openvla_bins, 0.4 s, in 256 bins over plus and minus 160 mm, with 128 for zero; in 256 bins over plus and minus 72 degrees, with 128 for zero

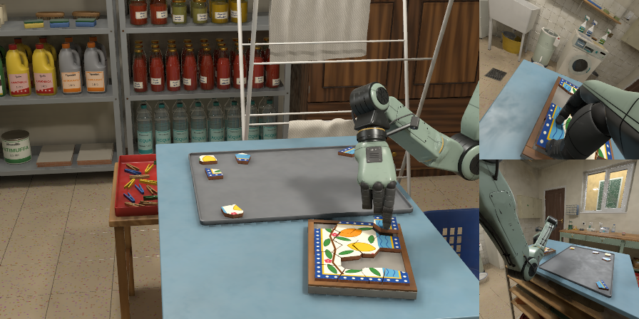R 321 124 1483, 13 92 36, -16 38 -91, 20, tips 19 29 149, 20 81 151, 8 54 76, -13 51 67. Base. Camera 758, 1 -92 -39

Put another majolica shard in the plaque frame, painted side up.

128 134 131 128 128 127 10 128 128 128 128 128 128 128 128 128 128 128 128 128 128 128
